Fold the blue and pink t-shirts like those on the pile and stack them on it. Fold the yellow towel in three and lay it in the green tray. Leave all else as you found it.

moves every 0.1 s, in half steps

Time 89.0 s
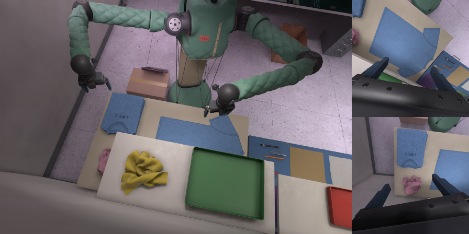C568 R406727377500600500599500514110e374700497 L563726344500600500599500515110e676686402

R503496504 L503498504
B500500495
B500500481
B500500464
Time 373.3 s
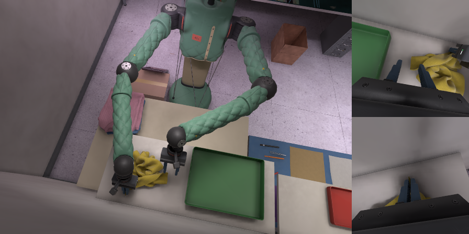C568 R449756247491587451402500518005e445714403 L504732270489582444402500519044e618694370

hold
hold
R503486508498500500500 L510492512
R506466509 L522486523
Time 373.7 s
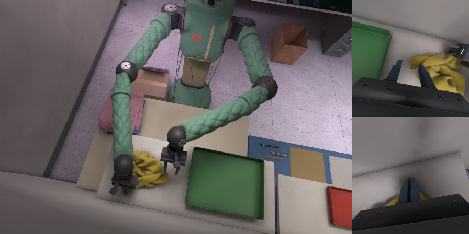C568 R449755248491586451402500518004e444713403 L505732271489582444402500519044e618694370

R507436515496500501500 L536478534
R512414520494500501500 L546472545
R510404525492500503500 L551472550e543496503
R512404522492500503500 L549478550500502502500e543498503
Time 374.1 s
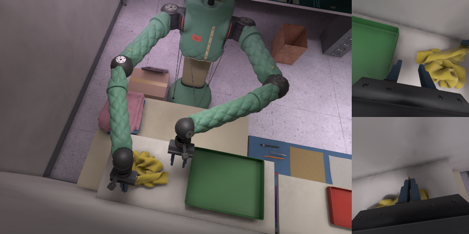C568 R451739251490584447402500518004e439706407 L514727279489581443402500519044e630691372

R510408523492500501500 L547484547501506506500
R512416522492500501500 L546486543501508508500
R514416522492500501500 L546488543502508510500
R514414524492500501500 L546486545502510510500
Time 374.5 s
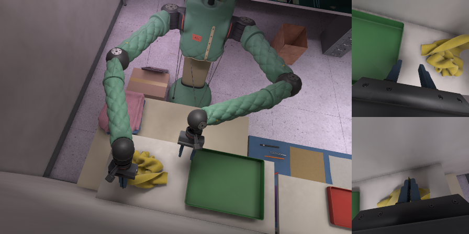C568 R453722255489581442402500519004e435698411 L523725288481581444403494524044e646690374

R515412528492500501500 L546486545502510510500
R518412531492500501500 L545486547500510510500e559518510
R518412533492500501500 L543488547500510510500
R516414536492500501500 L543488547500510510500
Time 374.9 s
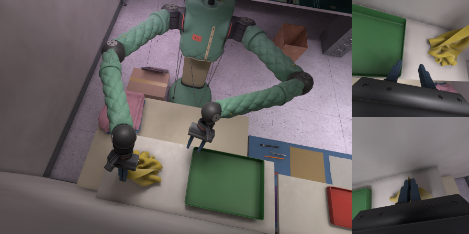C568 R456704261488577438402500519004e431690416 L532722297471579446406487531044e662692377

R518416535492500501500 L541492548502510510500
R518420535492500503500e509472507 L541494550500512510500
R517422540494500503500e508470509 L537496550497516507500
R518422544496500501500 L537498550492520503500
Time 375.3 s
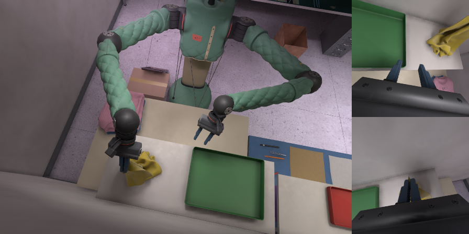C568 R459688268487574434402500519004e427682421 L540722307462576448410483540044e676696382

R520424547 L535498549490522502500
R521426549498500500500 L535498549490524500500e548524520
R521428551 L533498547492522499500e549520522
R519430553498500500500 L533498547492522501500e547522522
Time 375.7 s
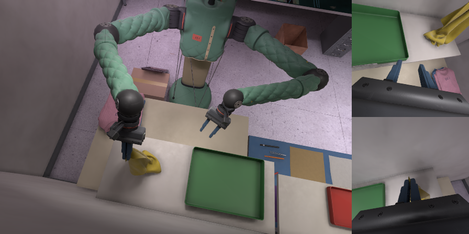C568 R464673278487573433402500519004e425675427 L547722317453572449418486555044e689699388

R520434557498500500500 L531500549492522501500
R522436559 L529500552490522502500
R523440563498500500500 L526500554490524502500
R525442565 L526502556490524500500
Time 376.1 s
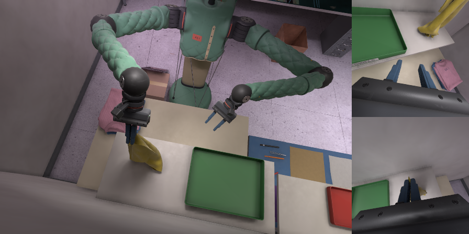C568 R469661290487572431402500519004e422668433 L554722327444568452428489569044e700703395

R527448570498500500500 L521504561490524502500
R529452572 L517504562489524506500e539526528
R528458576502500500500e495480519 L513506565487524508500
R530462578504498499500e497478519 L514508567486522511500
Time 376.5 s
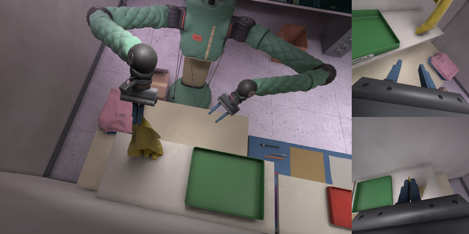C568 R475652304487571431402500519004e419663439 L557724339434562457441494580044e711708402

R530466580 L512514567486522513500
R530470578504500499500 L511518565488522512500
R530474578506500499500 L509518561488522512500
R533478582506500499500 L506520560488520512500
